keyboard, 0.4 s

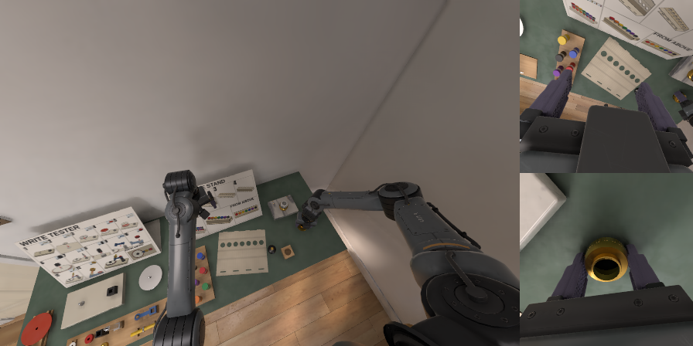R 238 954 308, 0 100 0, 99 0 -16, 55. L -227 634 259, 0 100 0, 84 0 54, 94. Base. Camera 1791, 0 82 57, 100 0 0

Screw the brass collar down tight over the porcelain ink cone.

R> a1 r49 w1 q34 x9
